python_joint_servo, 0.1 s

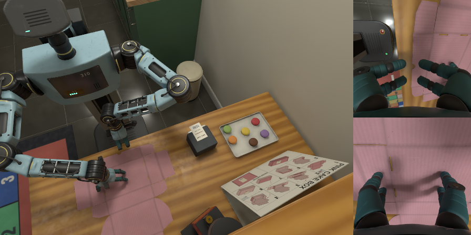R joints 82 20 -102 87 83 -75 -21, 468 -39 815, 0 0 -100, 0 100 0, 112, tips 19 -66 131, 19 64 132, -19 65 132, -19 -66 131. L joints 92 33 -110 136 66 -79 -73, 320 72 866, 21 0 -98, 98 0 21, 20, tips 19 18 109, 19 -18 109, -19 -18 109, -19 18 109. Torso joints 673. Base. Camera 731 173 1795, -43 18 -89, 37 93 2
right.servo_j([1.438, 0.343, -1.788, 1.522, 1.448, -1.303, -0.361])
right.gripper.move(0.112)
right.move_thumb(0.019, -0.066, 0.131)
right.move_index(0.019, 0.064, 0.132)
right.move_middle(-0.019, 0.065, 0.132)
right.move_ring(-0.019, -0.066, 0.131)
left.servo_j([1.612, 0.577, -1.913, 2.370, 1.152, -1.382, -1.279])
left.gripper.move(0.020)
left.move_thumb(0.019, 0.018, 0.109)
left.move_index(0.019, -0.018, 0.109)
left.move_middle(-0.019, -0.018, 0.109)
left.move_ring(-0.019, 0.018, 0.109)
torso.move(0.673)
base.move(0.000, 0.000, 0.000)

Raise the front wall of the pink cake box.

right.servo_j([1.402, 0.312, -1.794, 1.436, 1.435, -1.275, -0.408])
right.move_index(0.019, 0.065, 0.131)
left.servo_j([1.612, 0.576, -1.913, 2.369, 1.151, -1.382, -1.279])
